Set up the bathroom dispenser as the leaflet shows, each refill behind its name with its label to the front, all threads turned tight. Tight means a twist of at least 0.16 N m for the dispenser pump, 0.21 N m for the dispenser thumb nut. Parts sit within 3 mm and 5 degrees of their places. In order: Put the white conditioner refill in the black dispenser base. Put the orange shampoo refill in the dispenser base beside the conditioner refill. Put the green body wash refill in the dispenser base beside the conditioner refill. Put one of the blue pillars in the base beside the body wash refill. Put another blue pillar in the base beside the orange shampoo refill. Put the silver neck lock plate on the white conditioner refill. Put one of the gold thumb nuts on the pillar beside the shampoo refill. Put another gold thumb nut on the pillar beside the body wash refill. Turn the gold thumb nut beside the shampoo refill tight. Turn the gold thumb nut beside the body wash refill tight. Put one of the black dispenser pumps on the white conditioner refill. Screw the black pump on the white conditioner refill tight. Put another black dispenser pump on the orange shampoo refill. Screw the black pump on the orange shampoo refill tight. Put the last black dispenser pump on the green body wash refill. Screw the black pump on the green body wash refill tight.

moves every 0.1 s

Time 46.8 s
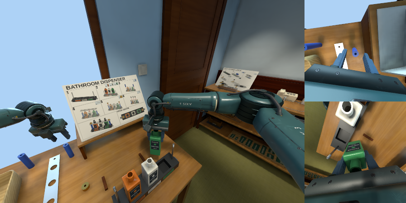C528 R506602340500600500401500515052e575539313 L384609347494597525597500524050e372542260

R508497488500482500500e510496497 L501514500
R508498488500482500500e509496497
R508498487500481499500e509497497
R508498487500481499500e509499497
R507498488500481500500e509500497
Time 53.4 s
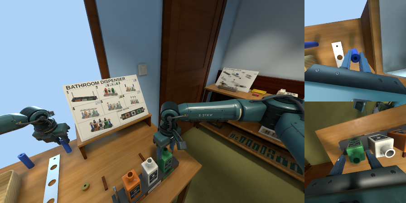C528 R516604326500600500417500444063e589541308 L386610346494597525597500522023e372544260

R522463509500511500500 L517452489499507500500
R534475514500513500500e524488485 L526457484499508500500
R542488519499513500500e529494482 L534463481499508500500
R546497520499513500500 L539468479499508500500
R546504521500514499500 L542474478499508500500
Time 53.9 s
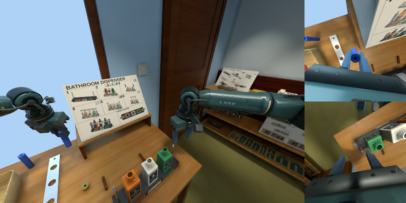C528 R536595334499600500406499465063e601536300 L402589336497597525600501508023e371538255

R545508521500514499500 L545477478499508500500
R545510520500513500500 L547480479499508500500
R545511520500513500500 L549483481499508500500e506486509
R545511520500513500500 L551485483499508499500
R542511520501513500500 L551486485499509499500
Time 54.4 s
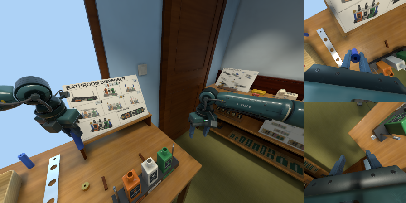C528 R561600345499600499401499489063e612541292 L427579326501597524600501493023e373532258

R532511515501510500500 L552487486499509499500
R520510509500507499500 L553488488500508500500
R509506504 L553488491500508500500
L553488494500508499500e526481528
L553488496500508499500
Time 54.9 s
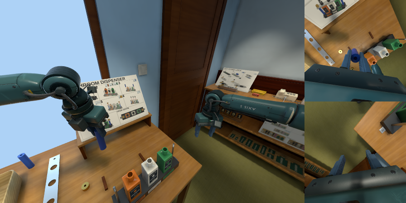C528 R568604348500600500400500497063e614543289 L455573320505597523598500479023e384524271

R500500500 L554488498500508499500
L554488500500509499500
L553488503500509500500
L553489505500508500500e542487525
L554490507500508499500e544488522
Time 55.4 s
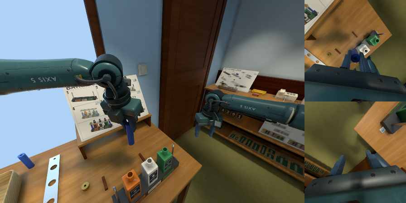C528 R568604348500600500400500497063e614543289 L484567321508597522593500464023e404516287

L553492510501508499500e545492520
L553495512501508499500e546497518
Re500497499 L553499515501508499500e548501517
L552502516501508499500e547504514
L550509518501508499500e546509513
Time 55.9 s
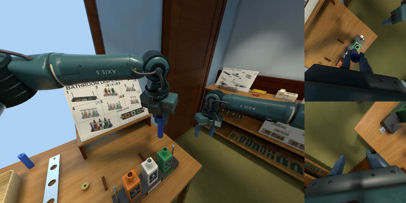C528 R568604348500600500400500497063e614542290 L512566328512597521587500451023e430514296

L546517519501509499500e544514511
L537530517501508500500
L526539513502507500500
L514536508502505499500
L504526503501503499500
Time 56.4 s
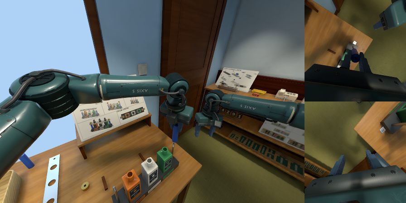C528 R568604348500600500400500497063e614542289 L527582334515597521580500440023e446524301

L499513501
L499504500
hold
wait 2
L499502501
L498504502
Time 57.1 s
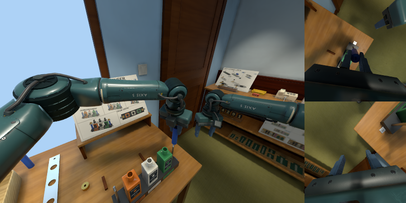C528 R568604348500600500400500497063e614542290 L527584334515597521580500440023e446526301

L498506502
L499506501
L500506500
L500505500
L500500500
hold
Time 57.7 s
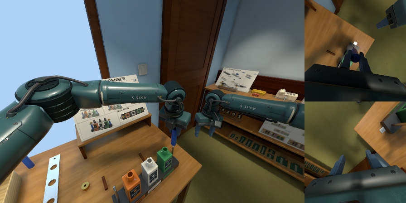C528 R568604348500600500400500497063e614542290 L527586335516597521580500440023e446527302

hold
hold
hold
hold
hold
L500501500
L500502500
L500504500
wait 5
L500504501
L501504500
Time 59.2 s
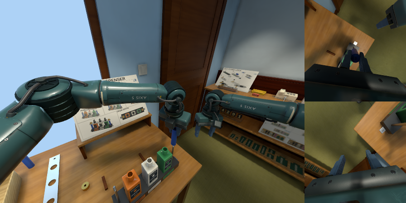C528 R568604348500600500400500497063e614542290 L527586335516597521580500440023e446527302

hold
L501504499
L500504499
L499504499
hold
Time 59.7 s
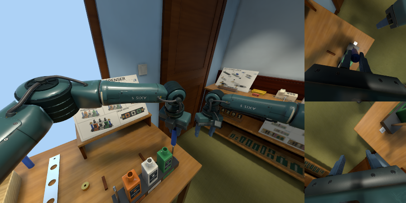C528 R568604348500600500400500497063e614542290 L527586335516596522580500440023e445527302

L499504500
L498504501
L499504501
hold
L500504502
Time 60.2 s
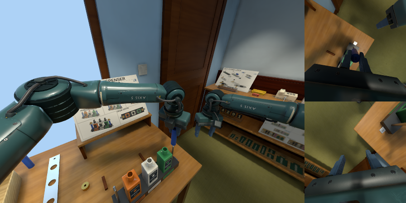C528 R568604348500600500400500497063e614542290 L527587335516596521580500440023e445527302

hold
L501504502
hold
L502504501
hold
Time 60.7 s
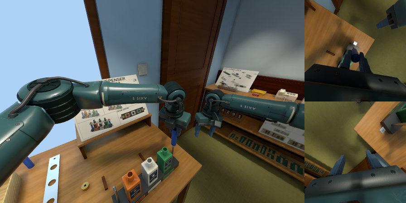C528 R568604348500600500400500497063e614542289 L527588335516597521580500440023e446528302

L499500500
L499501500
L499503500
L500504500
L500504500
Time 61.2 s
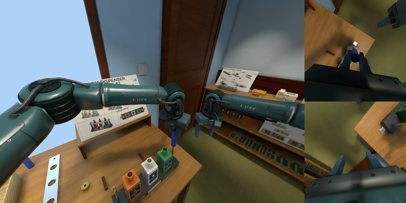C528 R568604348500600500400500497063e614542290 L527589335516597521580500440023e446528302

L500504500
L500504500
L500504500499500500500
L500504500
L500504500
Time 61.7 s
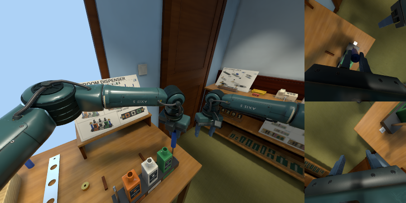C528 R568604348500600500400500497063e614542289 L527591335516597520580499440023e446529302

L500504500
L500504500
L500504500
L500504500
L500504500
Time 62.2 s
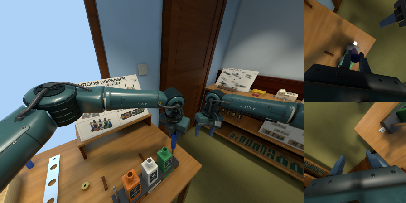C528 R568604348500600500400500497063e614542290 L527593335516597520580499440023e446530302

L500504500
L500504500
L500504500
L500504500
L500504500
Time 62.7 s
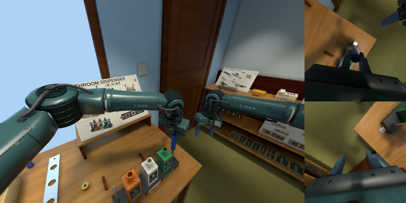C528 R568604348500600500400500497063e614542290 L527595335516597520580499440023e446532303

L499503500
L500503500500500499500
L500504500
L500504500
L500503500
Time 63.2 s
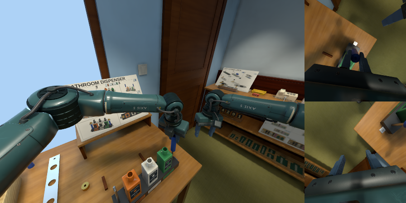C528 R568604348500600500400500497063e614542289 L527597335517597520580499440023e446533303

L500503500
L500504500
L500504500
L500504500
L500504500
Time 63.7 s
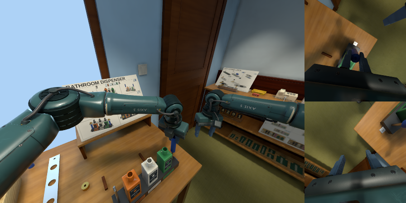C528 R568604348500600500400500497063e614542290 L527599335517597520580499440023e446534303

L500504500
L499504500
L499504500
L500504501
L500504501
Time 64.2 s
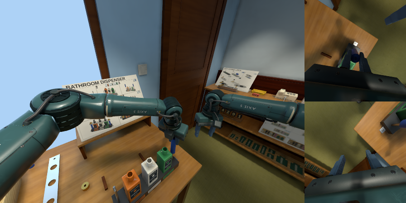C528 R568604348500600500400500497063e614542290 L527601335517597520580499439023e446535303

L499503501
L499502500
L500502500500500501500
L500503500
L500502501501500500500
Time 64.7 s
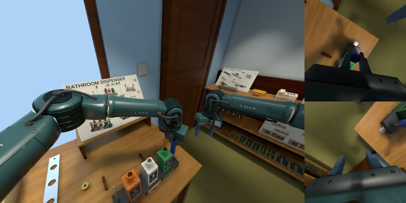C528 R568604348500600500400500497063e614542290 L527602335516597520580499439023e447535303

L500501501
L500502500
L500503500
L500504500
L500504500
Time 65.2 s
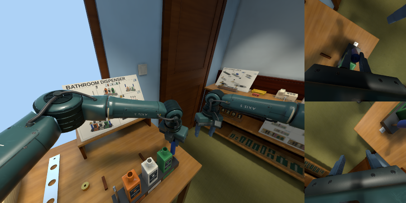C528 R568604348500600500400500497063e614542290 L527603335516597521580500439023e447536303

L500504500
L500504500
L500504500499500500500
L500504500
L500504500
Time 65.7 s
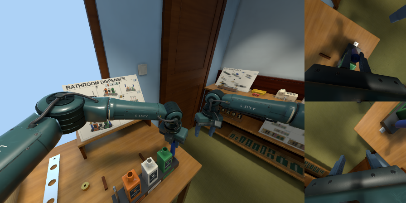C528 R568604348500600500400500497063e614542290 L527605335516597520580500439023e447537304

L500504500
L500502500500500500500
hold
hold
hold
L500500500501500500500
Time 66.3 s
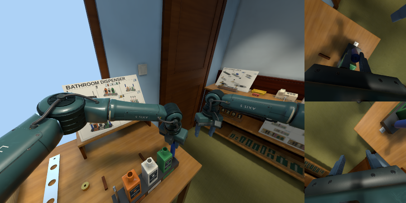C528 R568604348500600500400500497063e614542290 L527607335516597520580500439023e447537304

hold
hold
hold
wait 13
L500503500
L500506500
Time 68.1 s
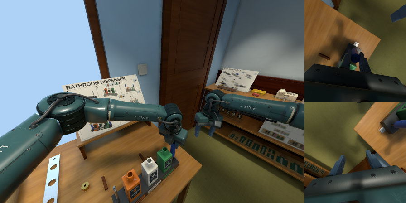C528 R568604348500600500400500497063e614542290 L527607335516597521580500439023e447537304

L500507500
L500507500
L500508500
L500508500
L500509500
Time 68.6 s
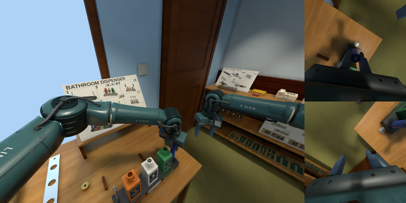C528 R568604348500600500400500497063e614542290 L527611335516597521580500439023e448540304

L500510500
L500509500
L500506500
L499503500
hold
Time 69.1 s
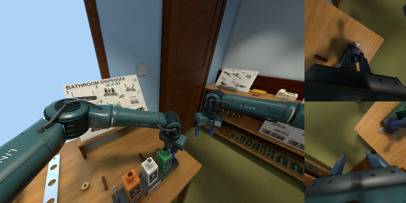C528 R568604348500600500400500497063e614542290 L527614335516596521580500439023e448541304

hold
L500502501499500501510
hold
L500501500500500500500
hold
